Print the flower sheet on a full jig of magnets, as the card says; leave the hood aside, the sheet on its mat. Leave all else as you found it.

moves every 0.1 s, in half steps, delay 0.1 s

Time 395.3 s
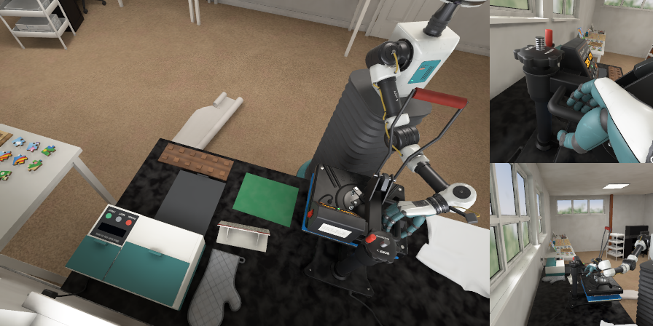C556 R637706321464580453408475529045t515517624i521577625m504577625r488578622l472580609e667690413

Rt500504500i500496500m500495500r500495500l500494500
hold
Rt500504500i500496500m500495500r500495500l500494500
Rt500503500i500496500m500495500r500495500l500494500
Rt500503500i500496500m500495500r500495500l500494500
Rt500503500i500496500m500495500r500495500l500495500
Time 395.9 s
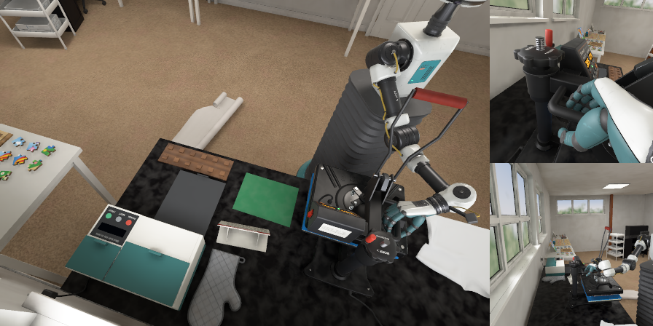C556 R637706321464580453408475529035t515521624i521572625m504571625r488572622l472573609e667690413

Rt500503500i500496500m500495500r500495500l500495500
Rt500503500i500496500m500495500r500495500l500495500
Rt500503500i500496500m500495500r500495500l500495500
Rt500498500i500496500m500495500r500495500l501495500
Ri500496500m500495500r500495500l501495500
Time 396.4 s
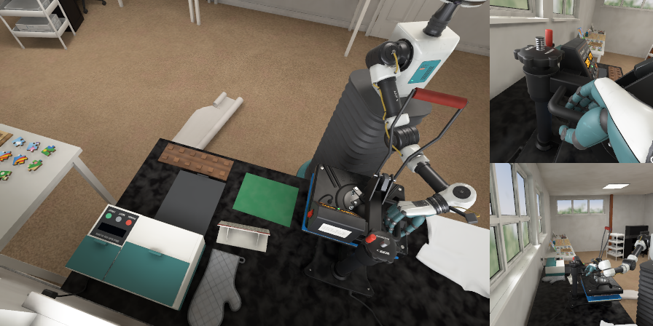C556 R637706321464580453408475529023t515526624i521566625m504563625r488564622l472564609e667690413

Ri500496500m500495500r500495500l500495500
Ri500496500m500495500r500495500l500496500
Ri500496500m500495500r500495500l500496500
Ri500496500m500495500r500495500l500496500
Ri500496500m500495500r500495500l500496500
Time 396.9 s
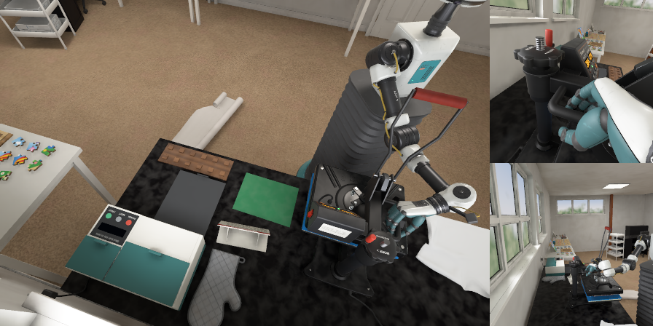C556 R637706321464580453408475529019t515523624i521559625m504554625r488555622l472556609e667690413

Rt500506499i500499499m500500499r500497500l500498500
Rt501517497i499494497m500498498
Rt502527492i499488495m500496497
Rt503530488i499484493m501493496
Rt502520491
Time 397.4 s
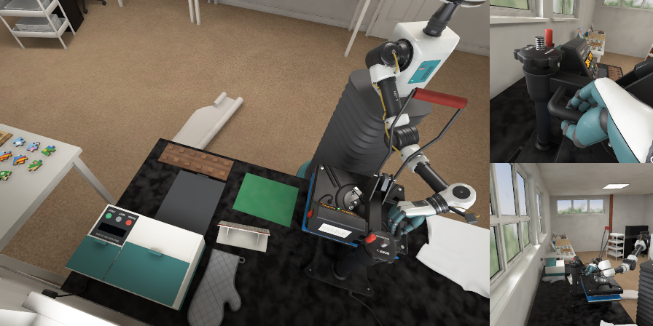C556 R636706321464581453408475529000t516540621i521555624m504549623r488552622l472553609e666690414

Rt502514495i499486495m500495499r500497500l500497500
R500490504t502515494i499485495m500495499
R489494510500492500500t503517492i499483493m500495498
R478498518504484498500t503521490i500481492m501493497r500497500l501498500
R463500530508474498500t503523489i501484493
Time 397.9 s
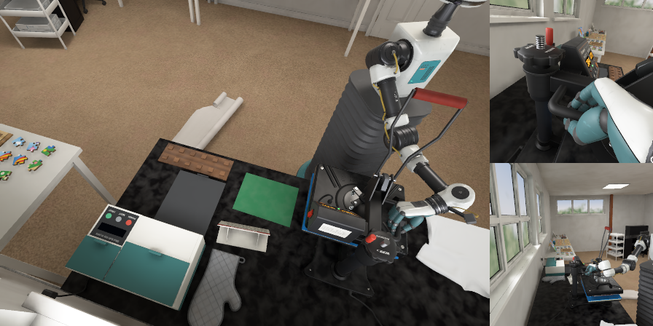C556 R636707321465581453407475527000t515541621i518552624m504545623r488549622l472551609e666692414

R453498539509468500500t503524489m500494498
R442496545510464502500l500499500
R436488543510464502500
R428486540510464502500i498489495
R427486534510462502500
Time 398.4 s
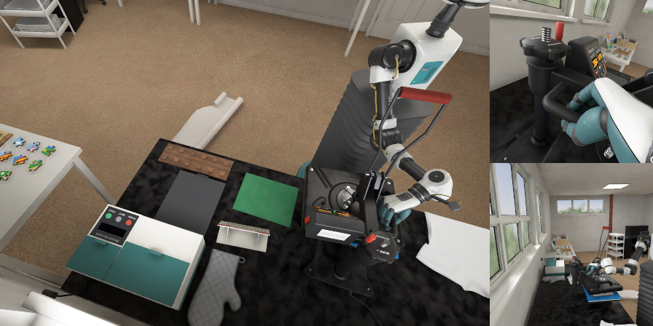C556 R630709327478585452404474498000t517537622i521546622m505541621r488546622l473549609e659707426

R428486522511460504500
R435486513511460504500
R440486505509462504500t504527488
R445486503509462504500t503525490m500497499
R448486499508462507500t502516494i499494497m499500500
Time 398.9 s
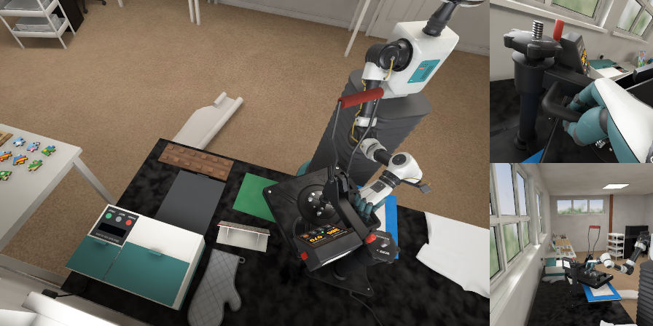C556 R614709334490589455411472464000t515538622i521546623m505541622r488546622l473549609e640714434

R449486497508462507500t501508497i500498499m499502501
R454486494506466508500t500499500i500503501m499504502
Rt500498501i500504502m499505503
Ri500503501m499503502
Rt502515496i499495498m500498499
